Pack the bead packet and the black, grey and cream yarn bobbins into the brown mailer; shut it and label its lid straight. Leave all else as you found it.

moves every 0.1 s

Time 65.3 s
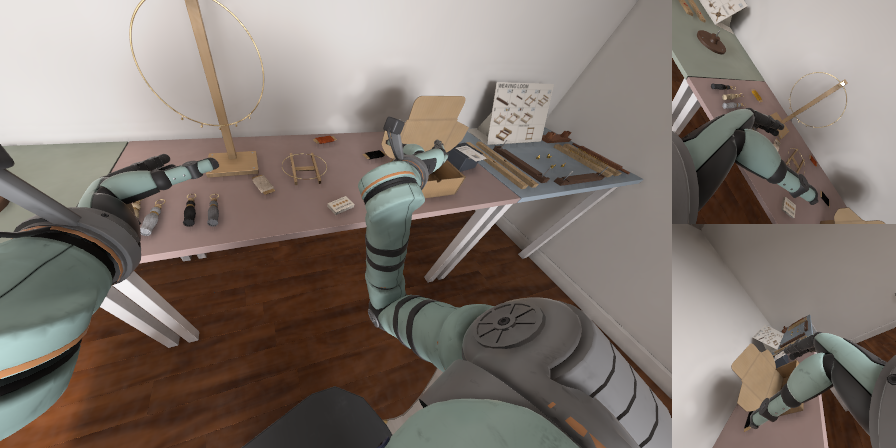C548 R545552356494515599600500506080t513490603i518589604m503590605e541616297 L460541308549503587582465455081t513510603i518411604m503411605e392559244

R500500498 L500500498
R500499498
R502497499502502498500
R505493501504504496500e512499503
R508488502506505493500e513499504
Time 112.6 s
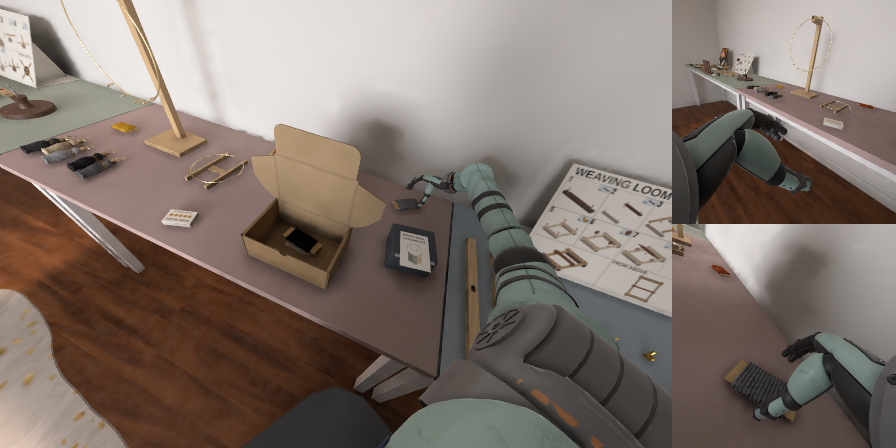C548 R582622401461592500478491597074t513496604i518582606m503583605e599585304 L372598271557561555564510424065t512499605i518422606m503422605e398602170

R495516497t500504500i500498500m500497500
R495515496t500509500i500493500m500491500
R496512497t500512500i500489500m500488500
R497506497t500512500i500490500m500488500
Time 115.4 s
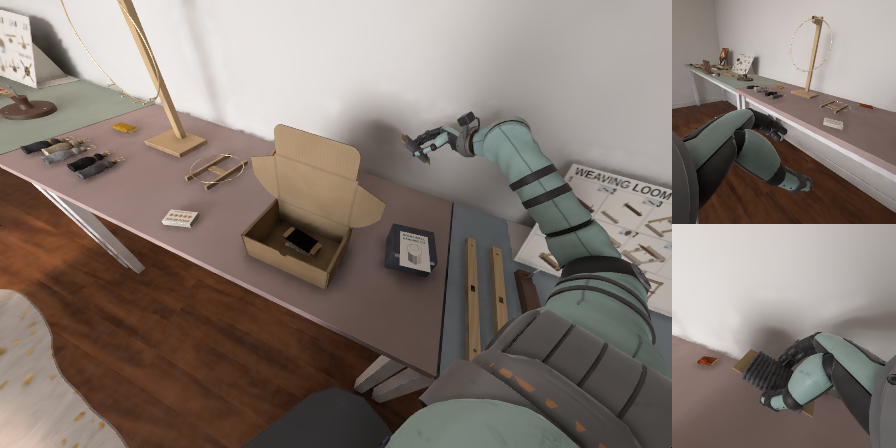C548 R562568389428564526530496595045t513510604i518568605m503568605e615571292 L371598271557561555564510424065t512499605i518422606m503422605e398603170

R486464488499508510500
R491474491500506507500
R495485494500503504500
hold
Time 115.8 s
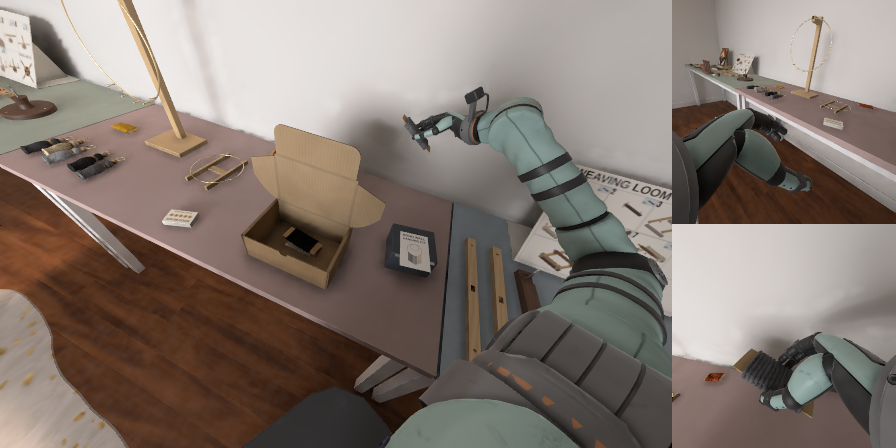C548 R559559387425558531538499593045t514510604i518568605m503568605e617567292 L372598272557561555564510424065t512499605i518422606m503422605e398603170

hold
hold
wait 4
B500501498
B501506490
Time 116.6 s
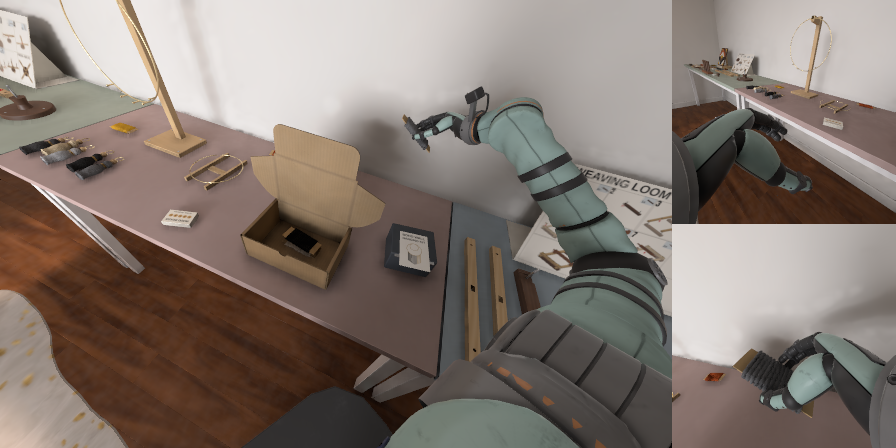C548 R559559387424558531538500593045t514510604i518568605m503568605e616567292 L371598271557561555564510424065t512499605i518422606m503422605e398603169

R499499497 B502513478
B504520467
B505525457
B507531447
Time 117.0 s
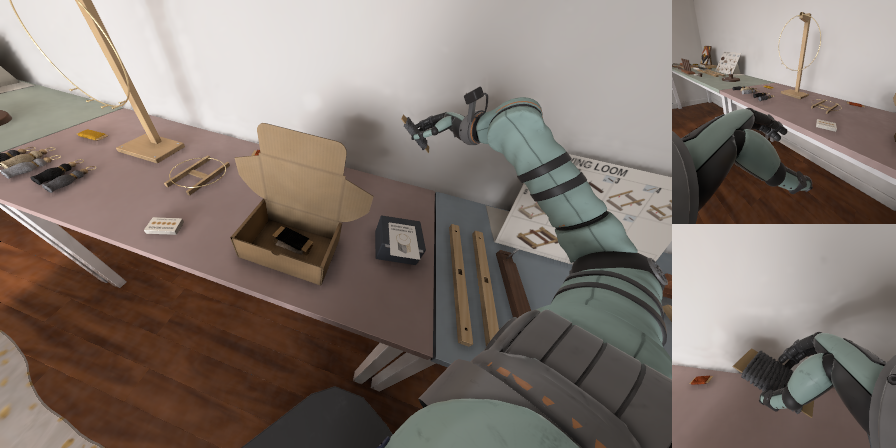C548 R558559387424558531538499593045t514510604i518568605m503568605e616566295 L371598271557560556564509424065t512499605i518422606m503422605e400603168

B508536439
B509540433
B510542428
B510544424
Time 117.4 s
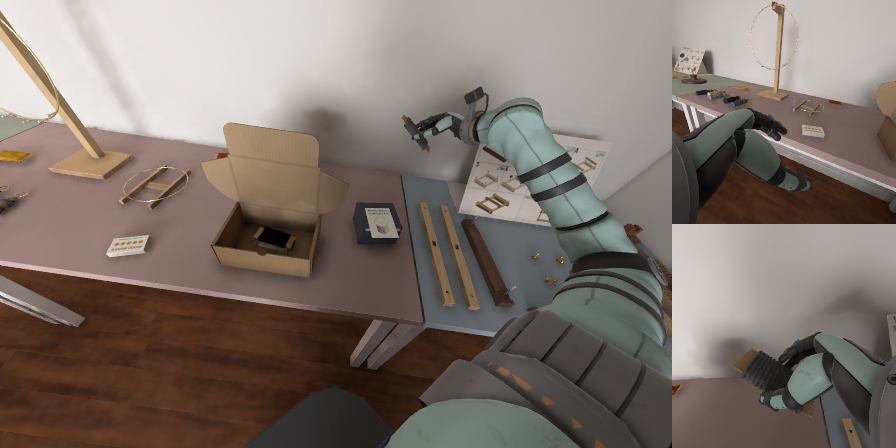C548 R558559387424558531538499593045t514510604i518568605m503568605e616567292 L371598271557561556564510424065t512499605i518422606m503422605e397603170

B510545422
B511545423
B511544425
B510542429
